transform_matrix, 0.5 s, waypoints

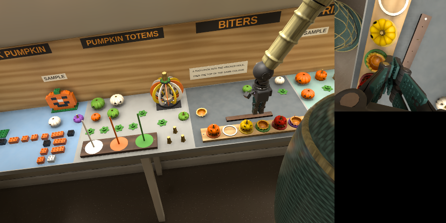R 561 -299 100, 0 0 -100, 85 -52 0, 1. Base. Camera -64 557 1054, 65 -37 -67, -58 -81 -12
matrix: 0.522 0.853 0.000 0.561 0.853 -0.522 -0.001 -0.299 -0.001 0.001 -1.000 0.100; gripper: 0.001
base: 0.000 0.000 0.000

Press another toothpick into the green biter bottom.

matrix: 0.522 0.853 -0.006 0.550 0.853 -0.522 -0.001 -0.297 -0.004 -0.005 -1.000 0.105; gripper: 0.000
